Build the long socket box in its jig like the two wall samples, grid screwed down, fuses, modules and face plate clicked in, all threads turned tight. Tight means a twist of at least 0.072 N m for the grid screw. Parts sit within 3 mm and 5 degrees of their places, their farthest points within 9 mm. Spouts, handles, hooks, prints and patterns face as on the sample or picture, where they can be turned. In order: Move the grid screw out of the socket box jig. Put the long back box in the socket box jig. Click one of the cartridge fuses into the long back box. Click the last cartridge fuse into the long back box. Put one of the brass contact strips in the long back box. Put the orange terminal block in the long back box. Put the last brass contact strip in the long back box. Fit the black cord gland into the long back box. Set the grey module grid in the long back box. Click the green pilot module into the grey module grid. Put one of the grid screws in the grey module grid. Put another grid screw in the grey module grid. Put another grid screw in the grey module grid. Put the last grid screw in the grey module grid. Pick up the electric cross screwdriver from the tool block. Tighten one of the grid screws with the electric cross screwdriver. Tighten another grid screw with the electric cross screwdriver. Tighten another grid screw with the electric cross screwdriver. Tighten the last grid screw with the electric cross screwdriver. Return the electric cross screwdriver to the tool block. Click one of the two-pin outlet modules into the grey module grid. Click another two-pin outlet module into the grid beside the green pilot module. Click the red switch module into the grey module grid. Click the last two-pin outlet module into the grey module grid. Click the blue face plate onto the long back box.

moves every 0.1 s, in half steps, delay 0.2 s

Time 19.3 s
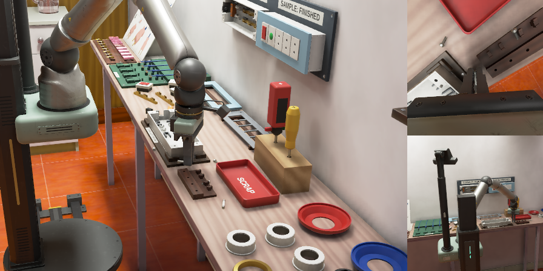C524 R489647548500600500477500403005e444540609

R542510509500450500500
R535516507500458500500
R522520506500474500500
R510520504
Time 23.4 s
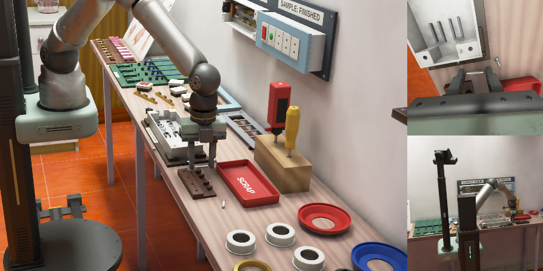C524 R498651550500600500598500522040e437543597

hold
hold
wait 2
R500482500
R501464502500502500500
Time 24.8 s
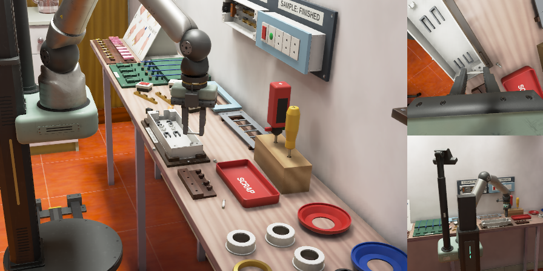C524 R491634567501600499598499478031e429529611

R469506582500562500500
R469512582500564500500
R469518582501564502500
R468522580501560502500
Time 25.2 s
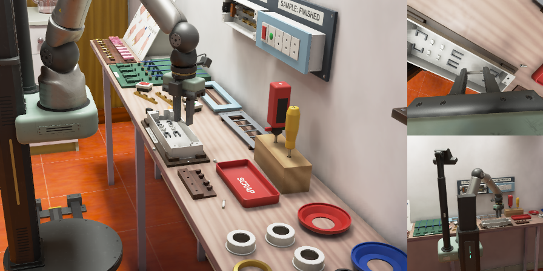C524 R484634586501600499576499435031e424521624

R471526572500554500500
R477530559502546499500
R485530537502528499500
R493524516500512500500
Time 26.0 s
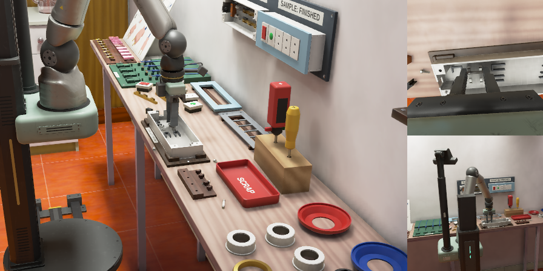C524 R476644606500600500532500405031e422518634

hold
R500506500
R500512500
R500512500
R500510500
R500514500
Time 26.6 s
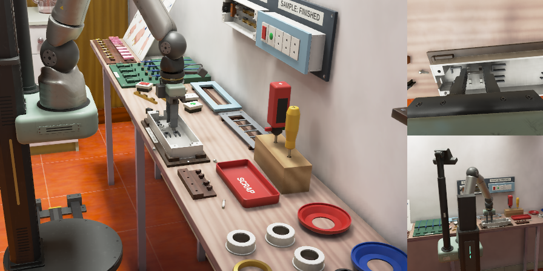C524 R476645606500600500532500405031e423519634

R500520500
R500526500
R500532500
hold
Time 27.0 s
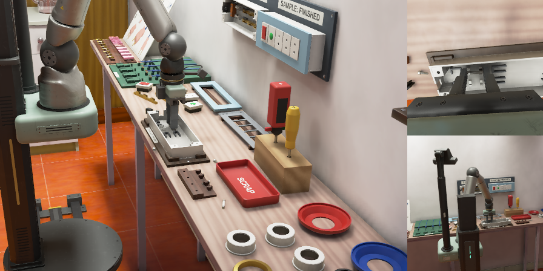C524 R476646606500600500532500405031e423519633

hold
hold
R500536500
R500538500
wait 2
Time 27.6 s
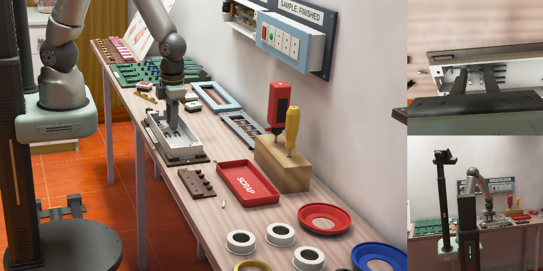C524 R476646606500600501532501405031e424519633

hold
R500522500
R500508500
R500506500
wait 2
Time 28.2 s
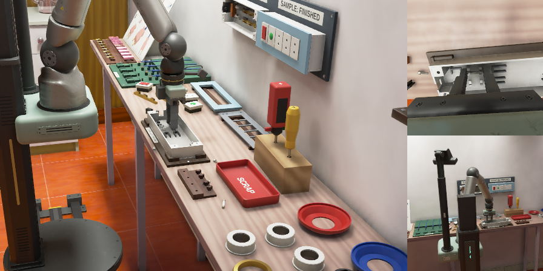C524 R476646606500600500532500405031e423519634

R500500500
R500498500
R501496502
hold
hold
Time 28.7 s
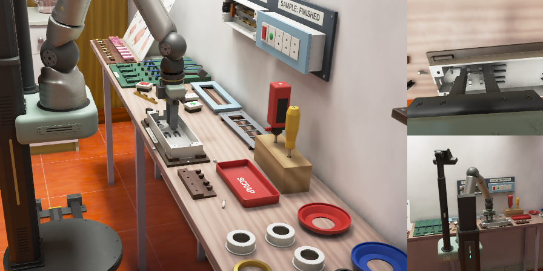C524 R476645606500600500532500405031e423519634

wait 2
R500502500
hold
R502502499500500500510
R502502499500500500505
R500500500
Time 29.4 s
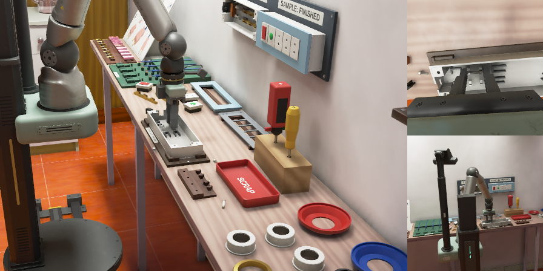C524 R476645606500600500532500405031e423519634

hold
hold
R500494500
R500488500
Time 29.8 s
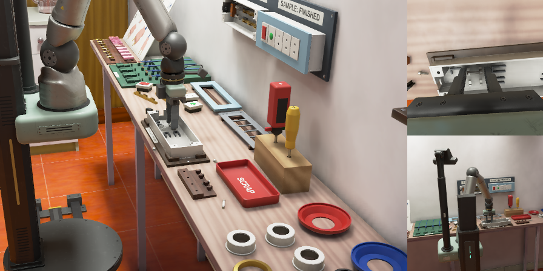C524 R476645606500600500532500405036e423519634

R500490500
hold
hold
R500500500500500500480
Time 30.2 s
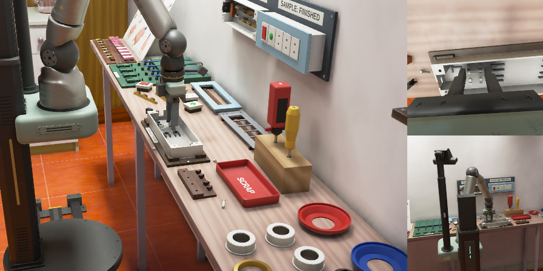C524 R476644606500600500532499405036e422518635

hold
hold
hold
hold
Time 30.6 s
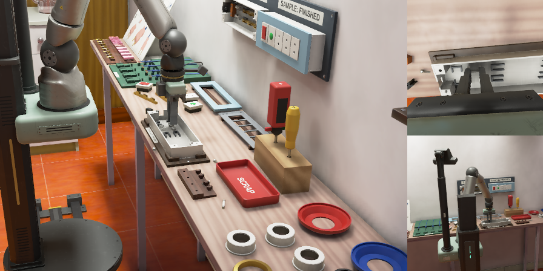C524 R476643606500600500532500405016e421518635

hold
R498504501
R499506503
R499510503
R498512501
R498516501
R500518500
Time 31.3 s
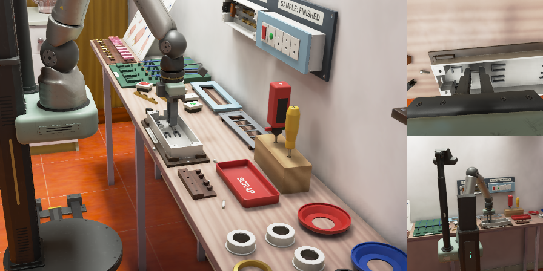C524 R476644606500600499532499405016e422518634

hold
hold
hold
R498508501
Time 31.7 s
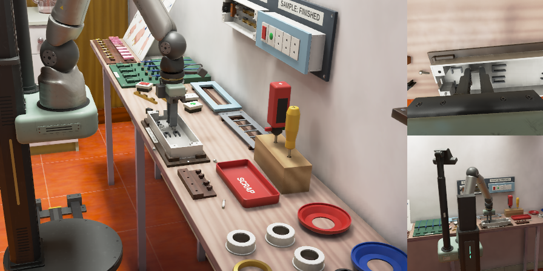C524 R476645606500600500532500405016e423518634

R498496501
R498476501
R500458500500500500500
R502454499
R502460499
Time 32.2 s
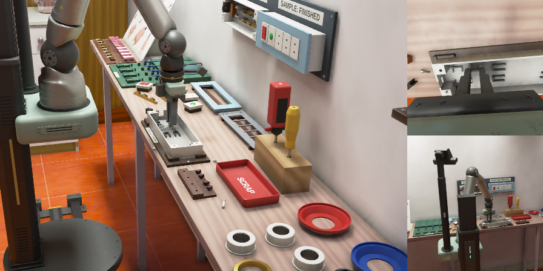C524 R476643607500600500532500405016e421518635

R500476500
hold
hold
hold
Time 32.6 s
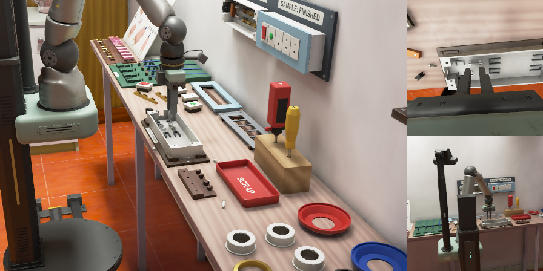C524 R476634606500600500532500405016e415515637

B500496500
B500490500
B500483500
B500475500
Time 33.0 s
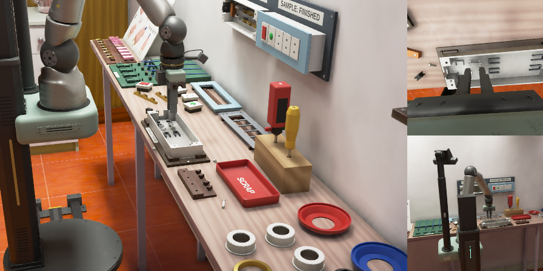C524 R476634606500600500532500405016e415515636

B501468500
B501462500
B500457500
B500451500
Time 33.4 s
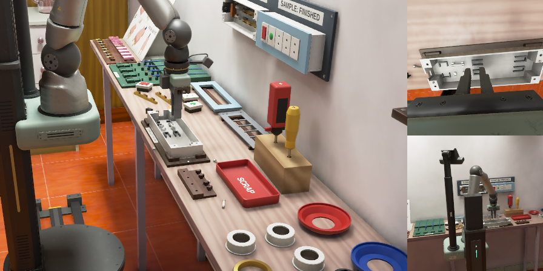C524 R480635594500600500532500405016e419515627

B501447500
B501442500
B500438500
B501435500
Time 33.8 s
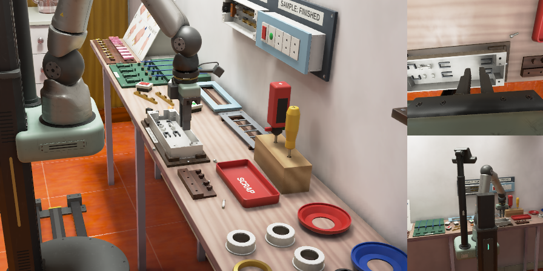C524 R487634573500600500532500405016e426515606

B501433500
B501432500
B501430500
B500430500
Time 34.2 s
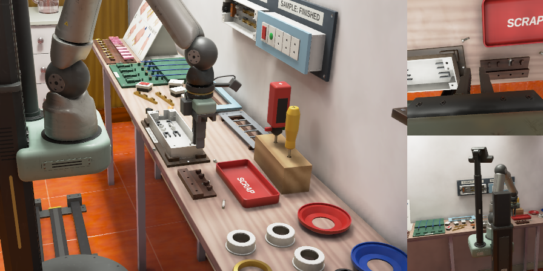C524 R496634545500600500532500405016e435515579

B501431500
B501432500
B501434500
B501437500
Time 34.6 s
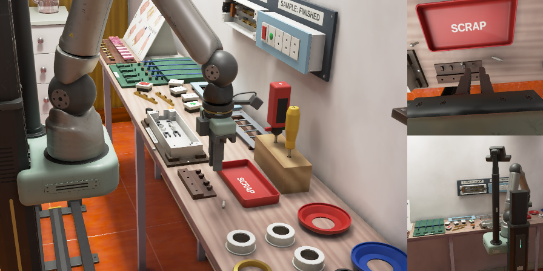C524 R507635515500600500532500405016e445515549

B500440500
B501444500
B501449500
B500454500
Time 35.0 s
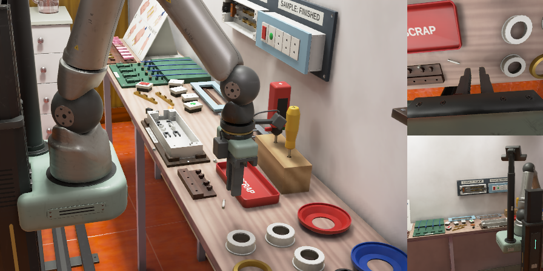C524 R515634489500600500532500405016e454515522

B501460500
B501466500
B500472500
B500479500
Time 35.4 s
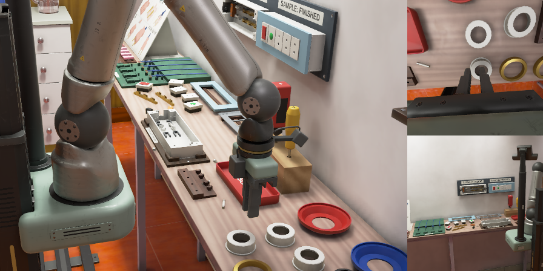C524 R521635472500600500532500405016e461515502

B500486500
B500493500
hold
hold
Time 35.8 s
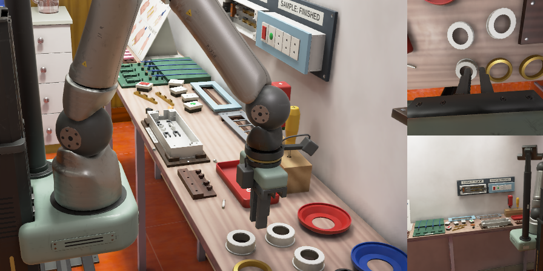C524 R524635462500600500532500405016e464515493

hold
hold
R492500523500506500500
R483500548500514500500
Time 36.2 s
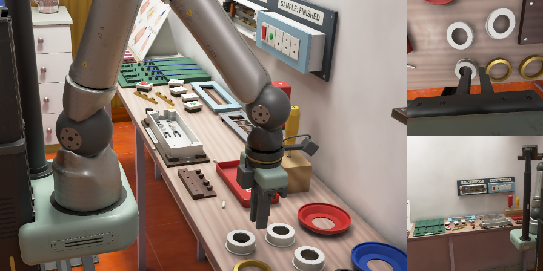C524 R525635462500600500532500405016e464515493

R476500573500520500500
R472504589500524500524
R469508597500526500500
R467512598500528500500
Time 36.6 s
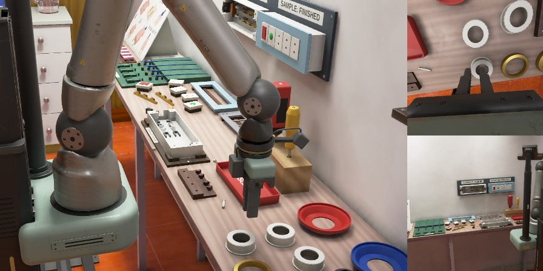C524 R521635474500600500521500402016e460514496

R469520597502528499500
R469530593503526501500
R476538573501520502500
R485542547500514500500
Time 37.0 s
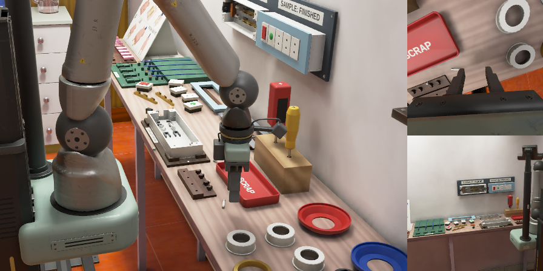C524 R514638496501600500500500400040e453512502

R493534525
R497522508502502499500
R500512500
hold
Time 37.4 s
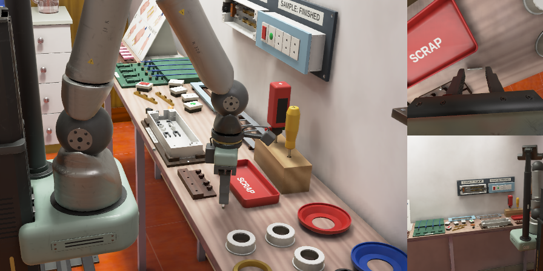C524 R510646505500600500491500400040e458513504

hold
hold
R500512500
R500522500
R500516500
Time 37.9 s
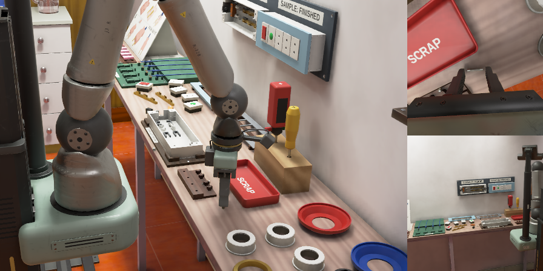C524 R510647505500600500491500400040e460514504

hold
R498500501
R500500500500500500479
R500500500
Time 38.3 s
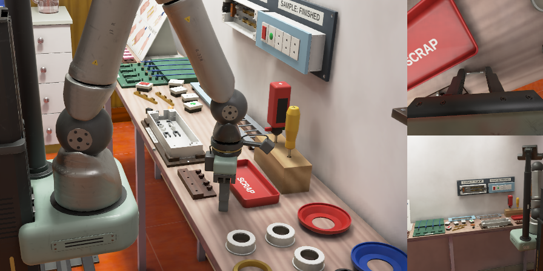C524 R510650505500600500491500400040e463514504

hold
hold
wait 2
R500486500
R500472500
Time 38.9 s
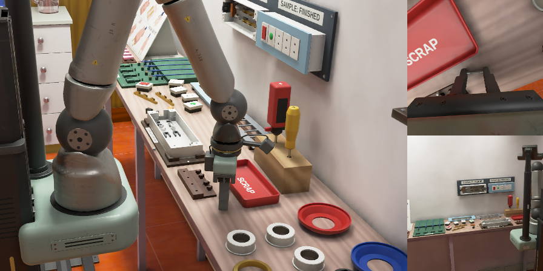C524 R510651505500600500491500400031e463514504

R500478500
hold
hold
hold
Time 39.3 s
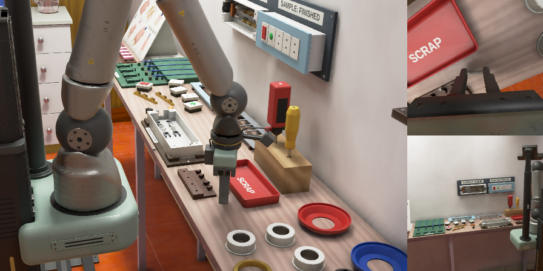C524 R510647505500600500491500400031e459513504

B500502500
B500507500
B500509500
hold
hold
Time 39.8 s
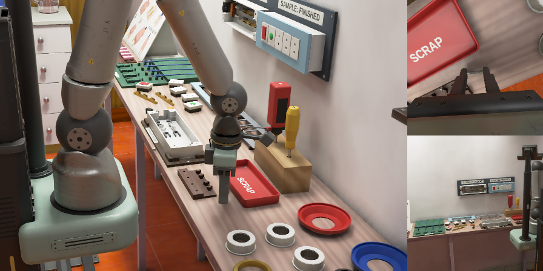C524 R510647506500600500491500400031e459513505

hold
R499490503 B500500500
R497480508
R486476529500496500500
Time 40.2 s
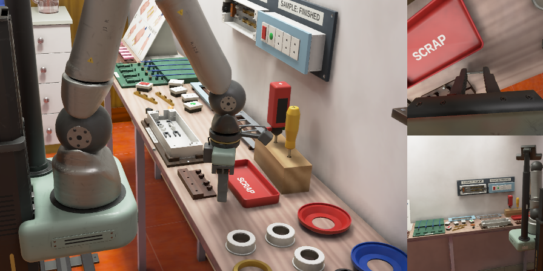C524 R510647508500600500491500400031e458513506

R477476555500492500500
R467476583500490500500
R459478599500488500500
R453482608501486502500
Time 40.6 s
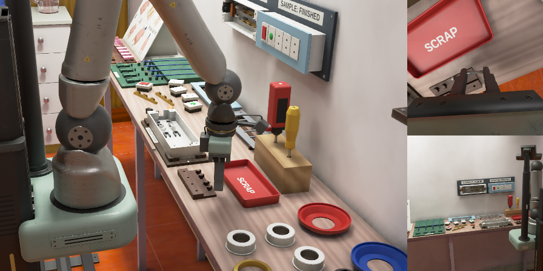C524 R507642514500600500494500400031e451512508

R453484608501486502500
R454486610503486501500
R452488610503486501500
R454492610501486502500
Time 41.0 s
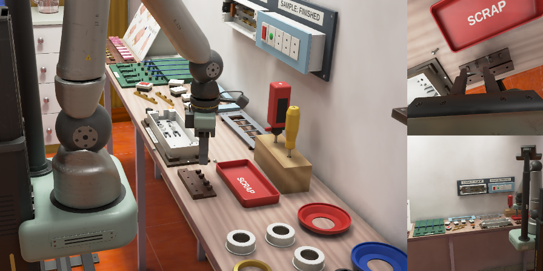C524 R497637537500600499504499400031e444511510

R455494611500486500500
R455496611502486499500
R452498610503488501500
R454500610501488502500
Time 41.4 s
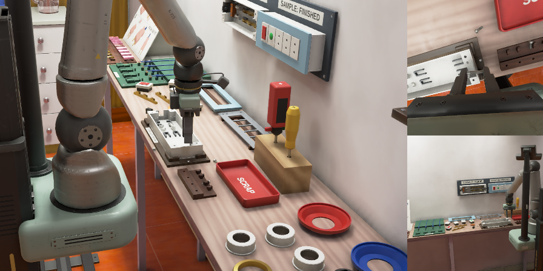C524 R488635559500600499513499401031e445511515

R454504610501486502500
R455512607503486501500
R459520599502488499500
R468528576500490500500
